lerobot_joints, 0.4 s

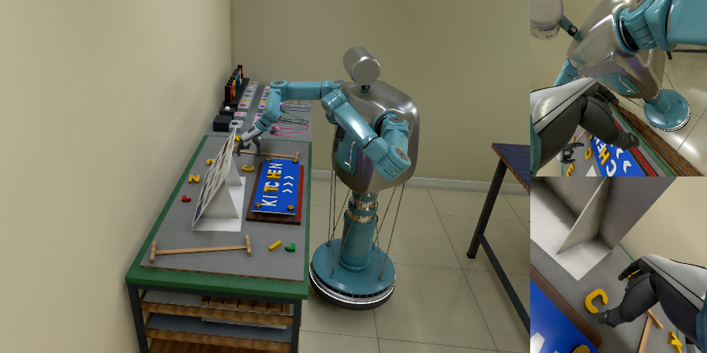R joints 91 41 -89 111 46 -84 86, 549 -177 921, 0 0 -100, 97 -24 0, 51, tips 15 2 124, 16 92 125, 6 43 74. L joints 98 60 -54 117 142 -103 -55, 304 228 1136, 0 0 -100, 64 77 0, 51, tips 15 -2 125, 15 -92 125, 6 -44 74. Torso joints 266. Base. Camera 1015 1512 1820, -27 -82 -50, -95 30 2
{"right_j1.pos": 91.1, "right_j2.pos": 41.1, "right_j3.pos": -89.2, "right_j4.pos": 110.6, "right_j5.pos": 46.0, "right_j6.pos": -84.4, "right_j7.pos": 85.7, "right_grip.pos": 53, "right_thumb_x.pos": 15.2, "right_thumb_y.pos": 1.6, "right_thumb_z.pos": 124.2, "right_index_x.pos": 15.5, "right_index_y.pos": 91.7, "right_index_z.pos": 124.9, "right_middle_x.pos": 6.1, "right_middle_y.pos": 43.4, "right_middle_z.pos": 74.3, "left_j1.pos": 98.2, "left_j2.pos": 60.2, "left_j3.pos": -53.7, "left_j4.pos": 117.1, "left_j5.pos": 142.4, "left_j6.pos": -103.0, "left_j7.pos": -54.6, "left_grip.pos": 53, "left_thumb_x.pos": 15.4, "left_thumb_y.pos": -1.6, "left_thumb_z.pos": 124.8, "left_index_x.pos": 15.2, "left_index_y.pos": -91.5, "left_index_z.pos": 125.3, "left_middle_x.pos": 6.3, "left_middle_y.pos": -43.6, "left_middle_z.pos": 74.2, "t1.pos": 266.2, "forward.pos": 0.0, "left.pos": 0.0, "turn_left.pos": 0.0}

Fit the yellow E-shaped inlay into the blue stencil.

{"right_j1.pos": 90.4, "right_j2.pos": 42.5, "right_j3.pos": -89.5, "right_j4.pos": 91.4, "right_j5.pos": 49.4, "right_j6.pos": -68.0, "right_j7.pos": 67.8, "right_grip.pos": 53, "right_thumb_x.pos": 15.1, "right_thumb_y.pos": 1.2, "right_thumb_z.pos": 123.7, "right_index_x.pos": 15.5, "right_index_y.pos": 91.9, "right_index_z.pos": 124.8, "right_middle_x.pos": 6.0, "right_middle_y.pos": 43.3, "right_middle_z.pos": 74.6, "left_j1.pos": 98.2, "left_j2.pos": 60.2, "left_j3.pos": -53.7, "left_j4.pos": 117.1, "left_j5.pos": 142.4, "left_j6.pos": -103.0, "left_j7.pos": -54.7, "left_grip.pos": 53, "left_thumb_x.pos": 15.4, "left_thumb_y.pos": -1.7, "left_thumb_z.pos": 124.8, "left_index_x.pos": 15.7, "left_index_y.pos": -92.1, "left_index_z.pos": 125.9, "left_middle_x.pos": 6.3, "left_middle_y.pos": -43.6, "left_middle_z.pos": 74.6, "t1.pos": 266.7, "forward.pos": 0.0, "left.pos": 0.0, "turn_left.pos": 0.0}
